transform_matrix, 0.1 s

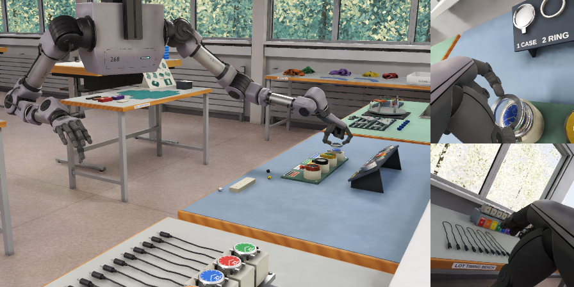R 363 -300 190, 61 13 -78, 79 -16 59, 96, tips 15 -12 123, 26 105 124, 5 106 125, -16 106 122, -40 102 103. L 440 749 70, 0 0 -100, -44 -90 0, 29, tips 16 -16 109, 23 -75 110, 5 -45 63, -12 -43 56, -28 -40 51. Base. Camera 1738 -786 563, -79 56 -24, 58 82 1
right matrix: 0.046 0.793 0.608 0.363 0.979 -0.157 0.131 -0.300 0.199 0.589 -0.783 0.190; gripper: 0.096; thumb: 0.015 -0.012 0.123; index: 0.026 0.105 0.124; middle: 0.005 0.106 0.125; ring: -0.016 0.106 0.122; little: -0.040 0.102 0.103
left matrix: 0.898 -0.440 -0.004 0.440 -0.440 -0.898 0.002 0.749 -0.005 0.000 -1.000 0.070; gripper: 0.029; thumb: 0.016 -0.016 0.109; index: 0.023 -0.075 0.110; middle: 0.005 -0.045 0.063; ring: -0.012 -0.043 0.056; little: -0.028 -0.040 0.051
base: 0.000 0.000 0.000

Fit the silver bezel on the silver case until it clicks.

right matrix: 0.045 0.793 0.608 0.363 0.979 -0.156 0.131 -0.300 0.199 0.589 -0.783 0.190
left matrix: 0.898 -0.440 -0.004 0.440 -0.440 -0.898 0.001 0.749 -0.004 0.001 -1.000 0.060; gripper: 0.013; thumb: 0.017 -0.025 0.107; index: 0.022 -0.066 0.107
